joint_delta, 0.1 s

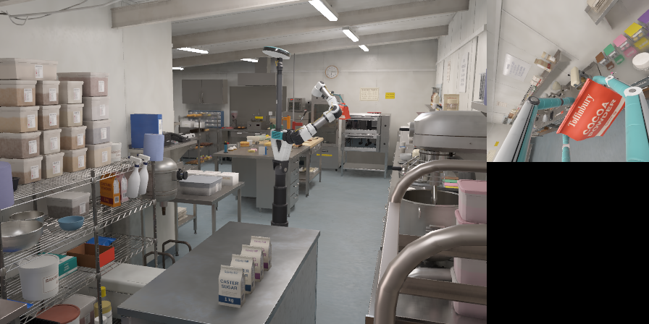R joints 130 34 -72 92 -127 111 59, 601 -202 1059, 85 -40 -34, -32 14 -94, 96, tips 0 10 192, 61 30 200, -75 38 200. Torso joints 542. Base. Camera -2685 -3101 1199, 58 80 -16, 81 -59 0

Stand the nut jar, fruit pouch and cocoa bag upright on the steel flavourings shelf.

R501499501500500501500485t500503498i454488496m548484502 B566504493
